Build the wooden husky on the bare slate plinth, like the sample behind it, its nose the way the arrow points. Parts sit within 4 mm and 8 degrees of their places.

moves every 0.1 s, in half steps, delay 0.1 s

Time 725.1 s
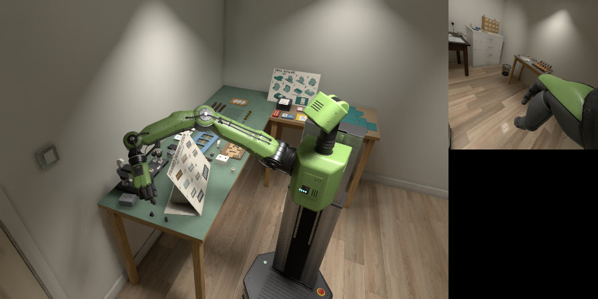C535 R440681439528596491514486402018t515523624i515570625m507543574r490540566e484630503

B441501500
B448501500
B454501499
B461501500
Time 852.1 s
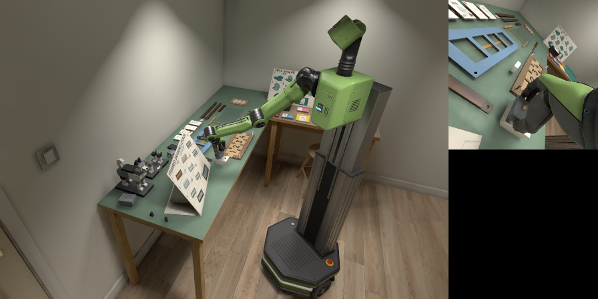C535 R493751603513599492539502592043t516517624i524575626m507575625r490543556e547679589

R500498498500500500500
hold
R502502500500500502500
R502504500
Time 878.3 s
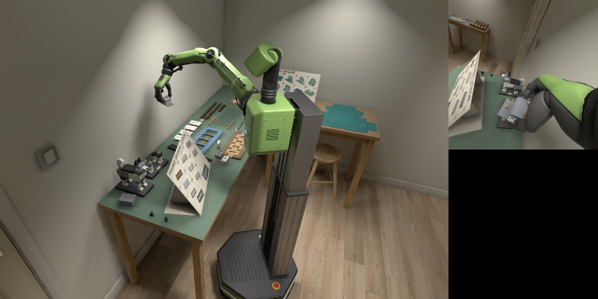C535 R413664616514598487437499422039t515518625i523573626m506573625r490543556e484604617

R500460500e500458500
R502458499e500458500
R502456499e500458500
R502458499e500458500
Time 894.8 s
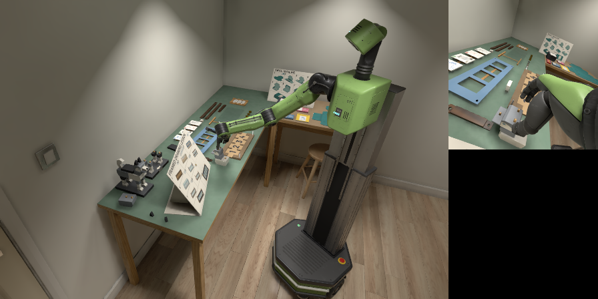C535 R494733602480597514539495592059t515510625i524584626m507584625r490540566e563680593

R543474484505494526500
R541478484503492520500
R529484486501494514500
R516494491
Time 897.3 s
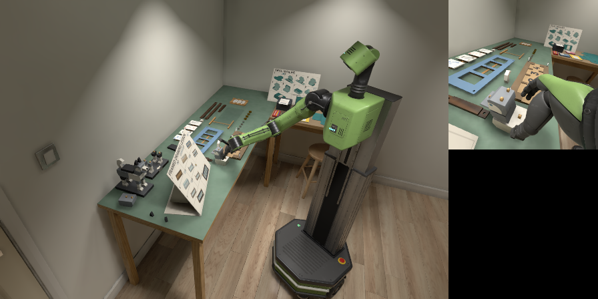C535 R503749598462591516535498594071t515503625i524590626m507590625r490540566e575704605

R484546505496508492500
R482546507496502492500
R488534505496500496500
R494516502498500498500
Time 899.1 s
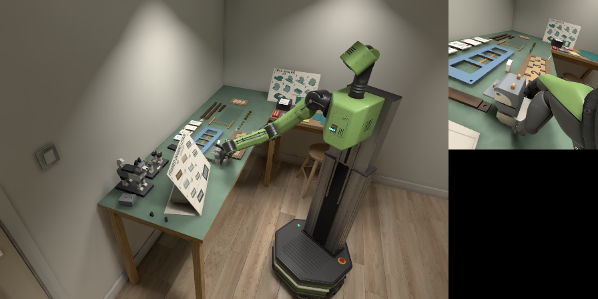C535 R499759599469594513539500592051t515513624i524579625m506579625r490540563e571705598

R502490500
R500482498502500502500r500500497
R500466498504500502500r500501497
R500444500506496502500
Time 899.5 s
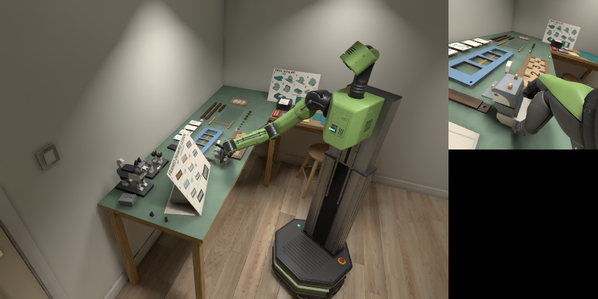C535 R499758599469594514539499592050t515513624i524578625m506578625r490540561e571705598

R500444500506496502500t502524496i499488499r500501497
R502468500
hold
Rm499488497r500501499
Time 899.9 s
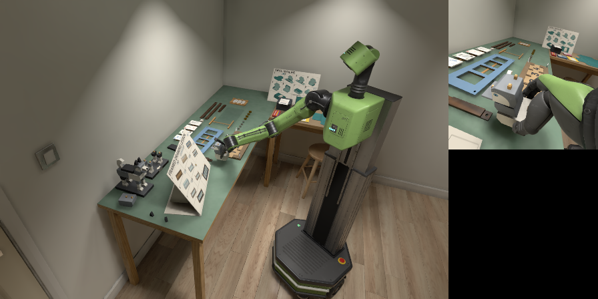C535 R499748599467593517537496593050t514513624i524578625m506578625r490542557e571703601

hold
hold
hold
R500492500e502494502
R500480500e502482502
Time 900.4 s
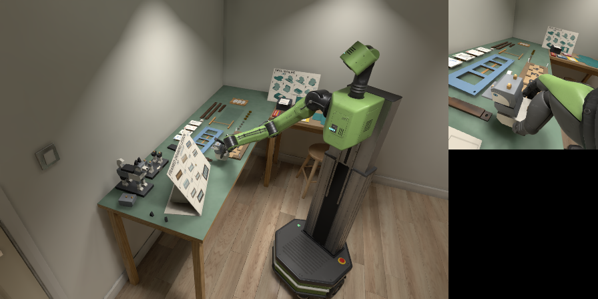C535 R499748600467593517538496593050t514513624i523578626m506578625r490543556e571703601

R502466500e502468502
R502456500e502458502
R502446500e500454502
R502438500e498450504
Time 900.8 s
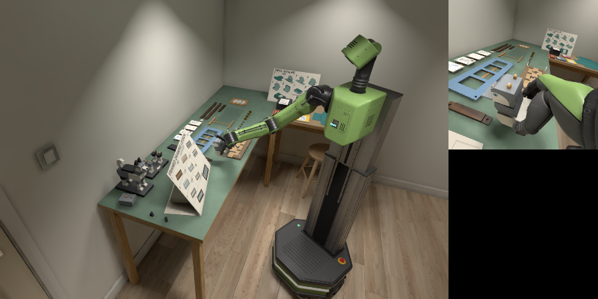C535 R499739599467593517538496593050t514513624i523578626m506578625r490543556e570694601

R500442500e498452504
R500450500e500454502
R502452500e500454502
R502454500e502456502
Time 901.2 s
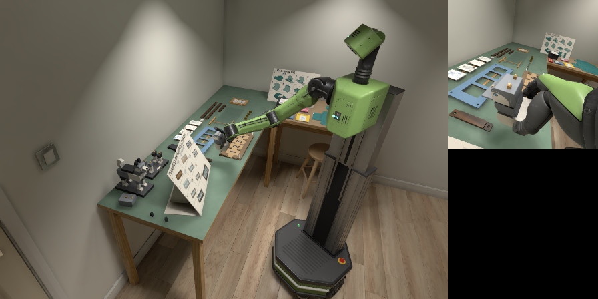C535 R499729600467593517538496593050t514513624i523578626m506578625r490543556e570686602

R502452500e502454502
R502452500e500454502
R500450500e500454502
R500452500e500454502
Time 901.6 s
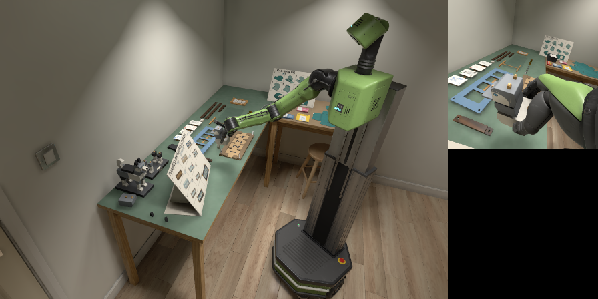C535 R499719599467593517538496593050t514513624i523578626m506578625r490543556e570676602

R502454500e502454502
R502458500e502456502
R502468500e504462500
R500480500e502478500
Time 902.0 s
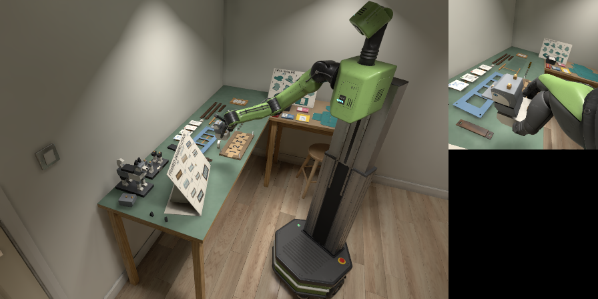C535 R499710599467593517538496593050t514513624i523578626m506578625r490543556e570666601

hold
R500498500
hold
R500496500500500502500
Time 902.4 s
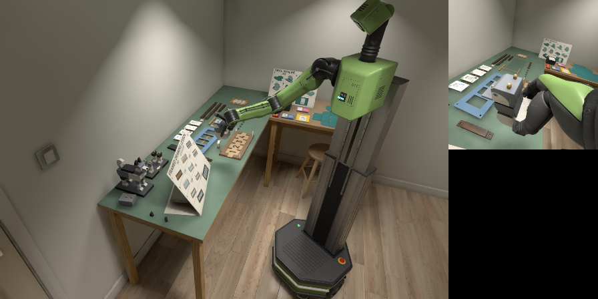C535 R499709600468593517538496593050t514513624i523578626m506578625r490543556e571664601

R502496498
R502496500500496502500
R500492502502490502500
R496488506502484504500
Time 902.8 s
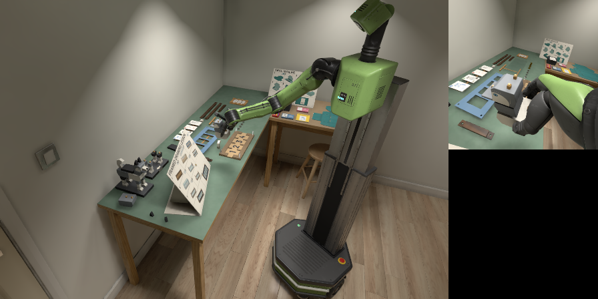C535 R499709600466593517536496593050t514513624i523578626m506578625r490543556e571664602

R496488506504478506500
R496490506504474506500
R496496504504474506500
R498504504502474504500
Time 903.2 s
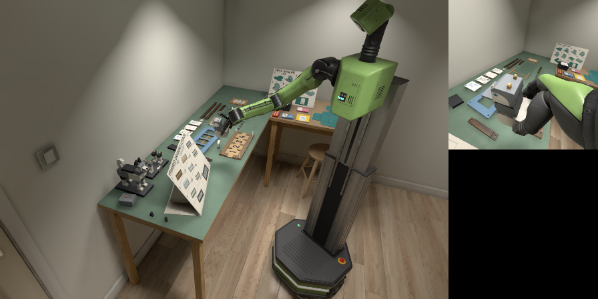C535 R498707601460591513520495598050t514513624i523578626m506578625r490543556e574662608

R498512506502472504500
R500520508502472504500
R503526512500474504500
R505530514500474502500
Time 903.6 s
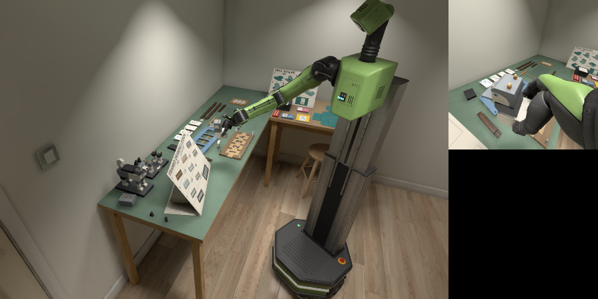C535 R498710602456590506500494600050t514513624i523578626m506578625r490543556e578660615

R507532516500474502500
R507532520500474502500
R509530522500472502500
R509526522500472500500
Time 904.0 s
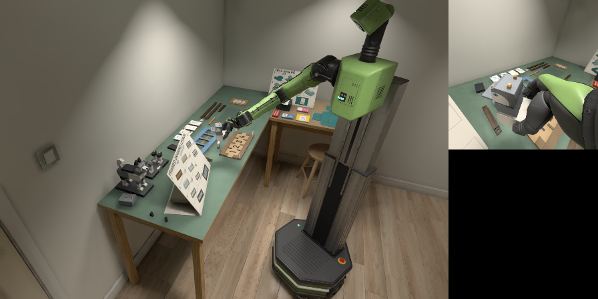C535 R499718607455589496478494597050t514513624i523578626m506578625r490543556e584655624

R509520524500474500500
R507514524500474500500
R505508522500472500500
R501504520500472500500
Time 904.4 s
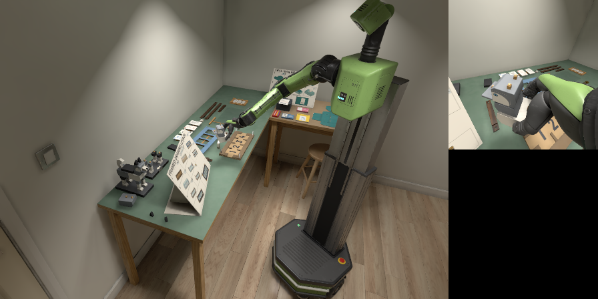C535 R500721611456589488462493592050t514513624i523578626m506578625r490543556e586650629

R499498520500474500500
R495492520502474500500t501524496i499488498m501488498
R493490516502474500500
R493488512500474498500
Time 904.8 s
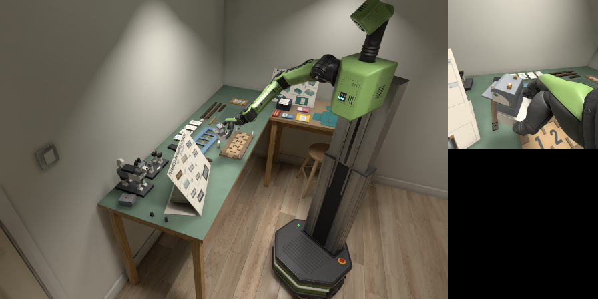C535 R499721615459589481444493583050t514513624i523578626m507579625r490543556e585640635

R494488508500474496500
R496488506500474496500
R498490502500474494500
R500492500500474492500
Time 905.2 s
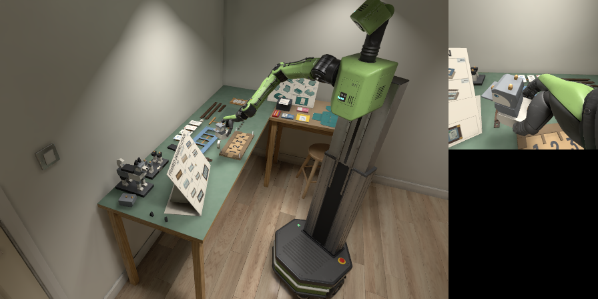C535 R498719616468591472427495569050t513513624i524578626m507579626r490543556e580627639

R502494498500474492500
R504496496500478492500t503524496
R506496496500484494500
R504498498500490496500
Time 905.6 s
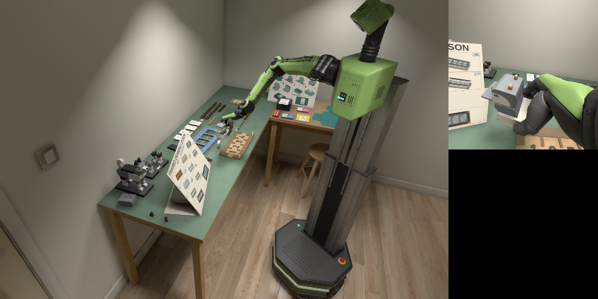C535 R499718616477592468418500557050t514513624i524578626m507579626r490543556e576621639

R502498498
R502498500
R502498500500500500500
hold
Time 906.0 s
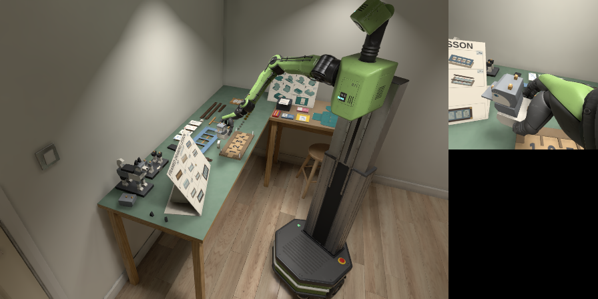C535 R500718615480592468416501555050t514513624i524578626m507579626r490543556e575619639

B499500497
Rt504524496 B493500487
B484500472
B475501453
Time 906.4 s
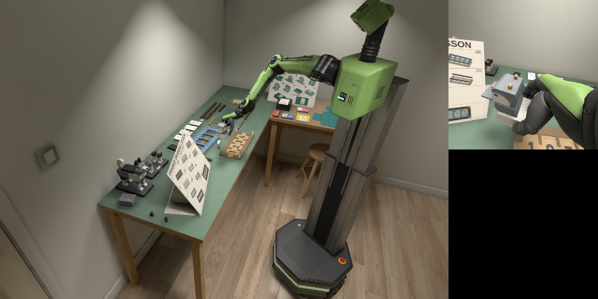C535 R501718617480593468417501555050t515513624i524578626m507578626r490543556e576619640

R507496508 B467502435
R507498509 B461503422
B457504416
R504498499 B455505414
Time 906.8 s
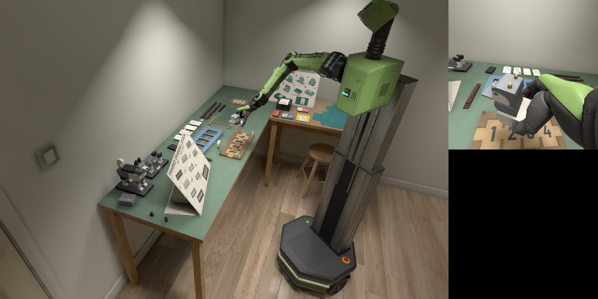C535 R533719656474592472429501570050t516513624i524578626m507578626r490543556e611619663

B455505416
B457505422
B462505431
B468504443
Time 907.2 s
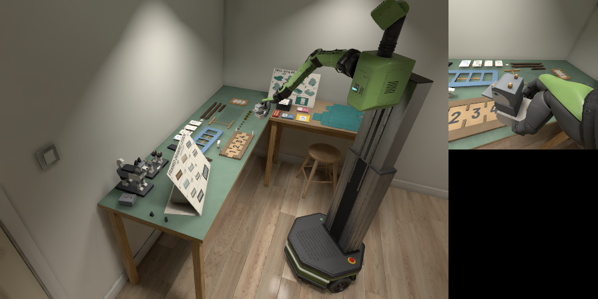C535 R571718687469592478444501583050t516513624i524578626m507578626r490543556e643619677

R495498496 B475504458
Rt501524496m499488497 B483503474
R492498495 B493503490
R492498495 B504503499
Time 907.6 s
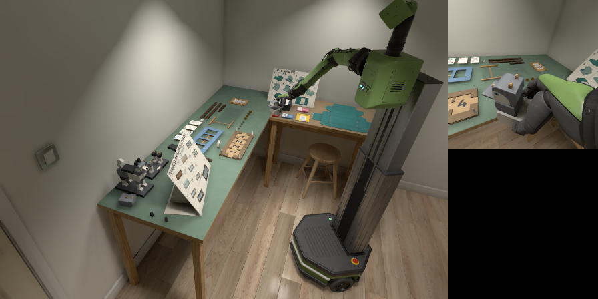C535 R596718701466592482454501589050t515513624i523578626m507578626r490543556e671619684

B515503498
B525502491
B535502482
B544501477
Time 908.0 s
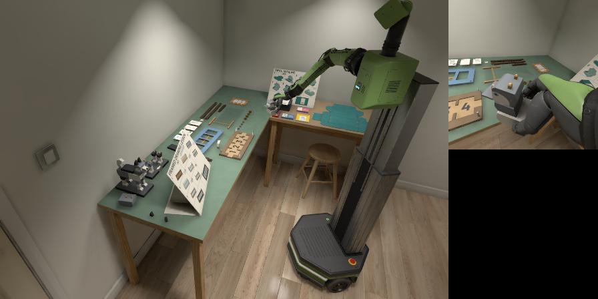C535 R586718700466592482454501589050t515513624i523578626m506578626r490543556e662619683

B552501474
R497500499 B558500471
R497500499 B564499469
B568498467
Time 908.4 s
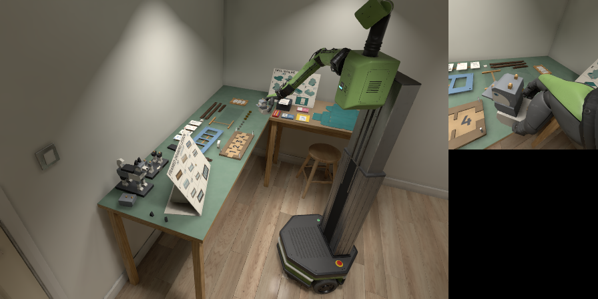C535 R570718702465592484459501591050t515513624i523578626m506578626r490543556e645619681

B570498468
B569498469
B568498471
B565497472
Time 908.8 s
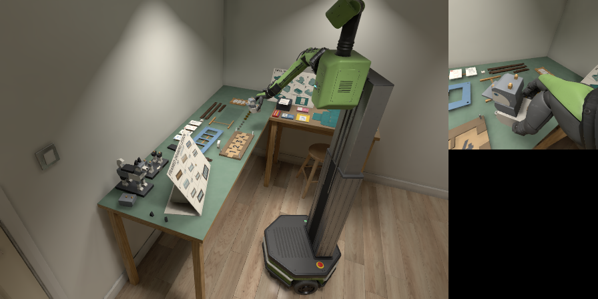C535 R554718707465592486465501594050t515513624i523578626m506578626r490543556e630619681

B561497474
B554497478
B547498483
R501496499 B538498486
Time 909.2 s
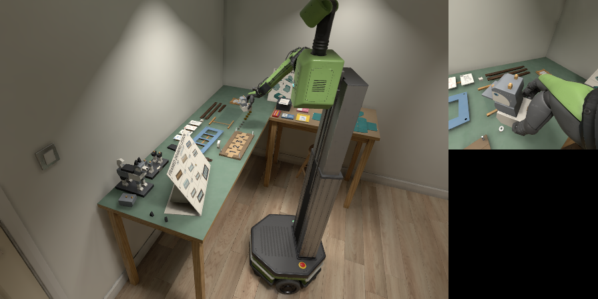C535 R538718713464593489472501596050t515513624i523578626m506578626r490543556e609619682

B529498490
B519498494
hold
R504498499
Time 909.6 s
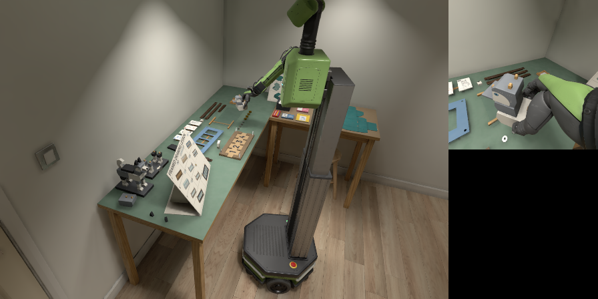C535 R532718715464593490474501597050t515513624i523578626m506578626r490543556e604619682

hold
hold
Rt500524496
hold
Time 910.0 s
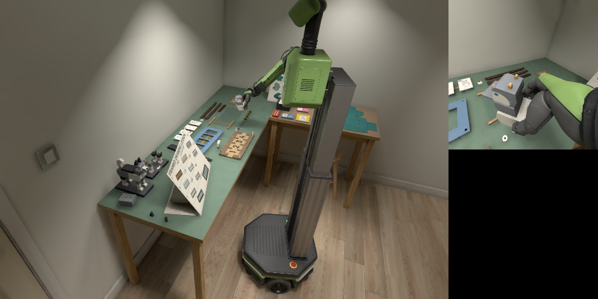C535 R533718715463592489474501597050t515513624i523578626m506578626r490543556e604619682

hold
hold
hold
B501500502
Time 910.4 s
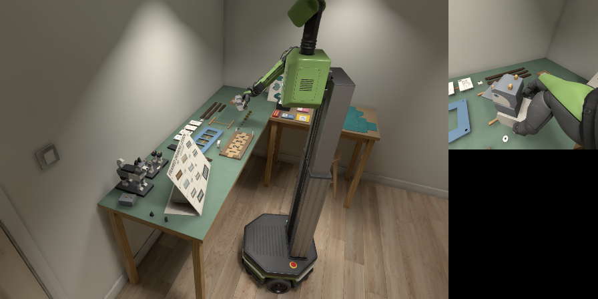C535 R532718715463592489474501597050t513513624i523578626m506578626r490543556e604619682

B503500508
Rt503524496 B506500518
B510500530
R496498498 B514501541
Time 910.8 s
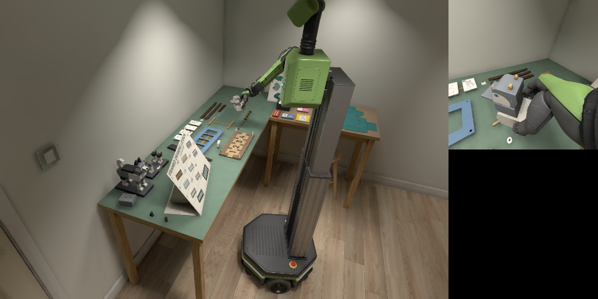C535 R527718713463592488471501596050t514513624i523578626m506578626r490543556e600619682

R494498497 B518501552
B521501560
B523502567
B525502575
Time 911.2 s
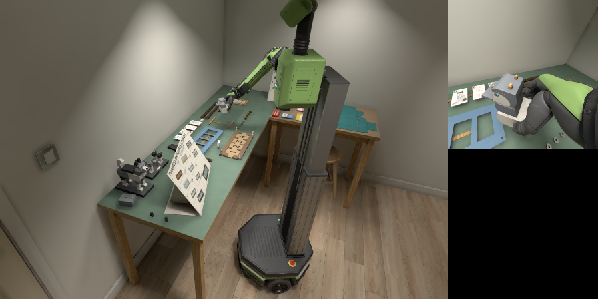C535 R497718701465592483458501591050t514513624i523578626m506578626r490543556e577619681

R498498497 B527502580
B529503584
B531503588
R498498496 B531503588
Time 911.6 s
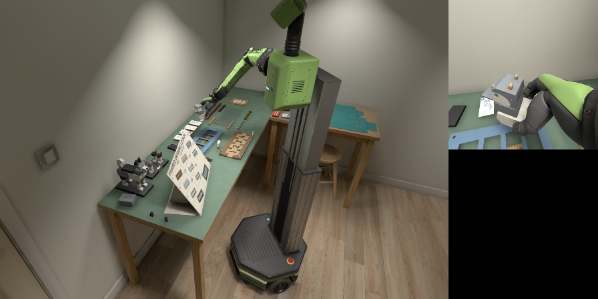C535 R456718673470592476439501579050t514513624i523578626m506578626r490543556e540619673

B531503586
B530503585
B529503582
B527503577
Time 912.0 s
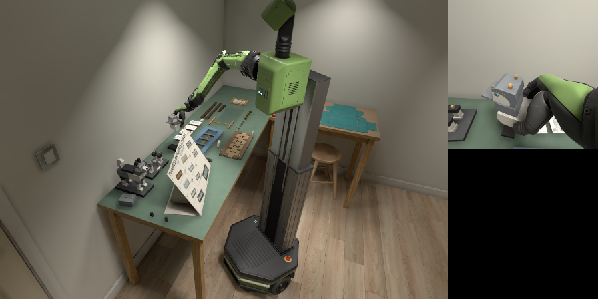C535 R419718633477592469421501562050t514513624i523578626m506578626r490543556e500619654

B526503571
B524503563
R502498500 B521502555
B518502546
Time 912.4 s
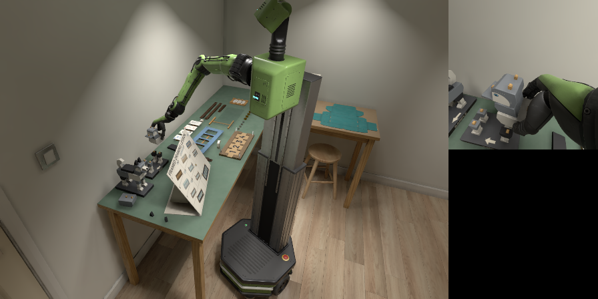C535 R397718594484592465410501544050t514513624i523578626m506578626r490543556e470619629

B514502537
R502498502 B510502528
R501498504 B507501518
hold
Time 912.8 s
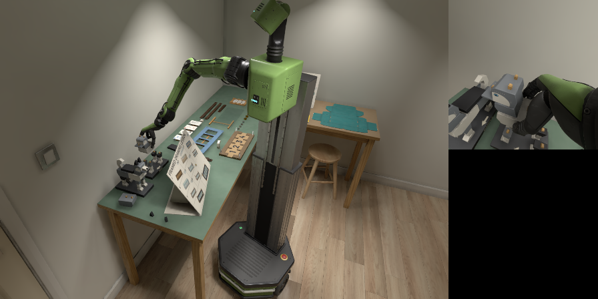C535 R388718573487592464406501535050t514513624i523578626m506578626r490543556e457619614

hold
R502498502
Rt503524496
hold
